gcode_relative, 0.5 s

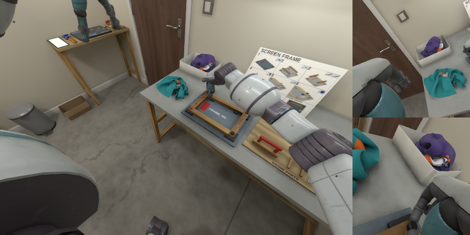R 883 140 38, 0 0 -100, 90 43 0, 5, tips 23 39 132, 27 74 135, 9 56 79. L 541 517 446, 0 0 -100, -100 0 0, 119, tips 21 13 152, 30 -130 154, 6 -130 154. Base. Camera 198 35 601, 55 29 -78, 46 -89 0

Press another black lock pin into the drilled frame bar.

T1 G91 G1 X0.2 Y-3.0 Z18.1 A0.0 B0.0 C0.0 S12.8
T1 M100 (thumb) 0.8 -4.5 1.1
T1 M100 (index) -1.0 7.7 0.2
T1 M100 (middle) 0.0 -2.3 9.1
